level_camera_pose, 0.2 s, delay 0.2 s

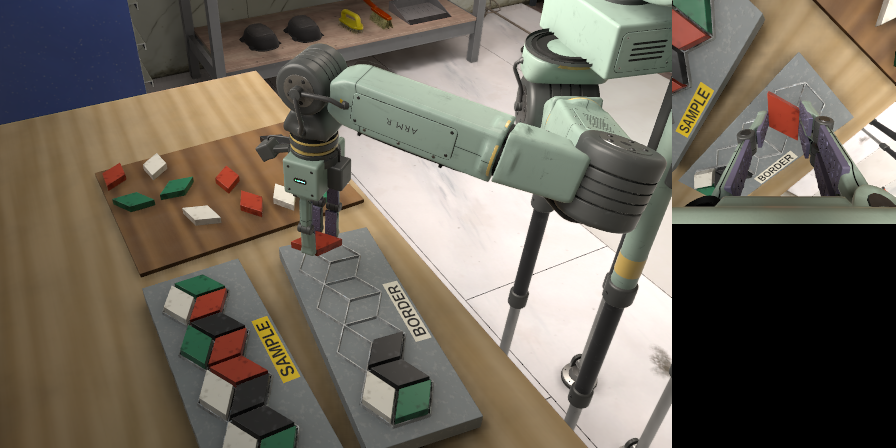R -31 611 730, 0 100 0, 43 0 90, 37. Camera 712, 0 63 78, 100 0 0
R492653432500600500543500590037

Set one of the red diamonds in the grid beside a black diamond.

R506654412500600500556500583000
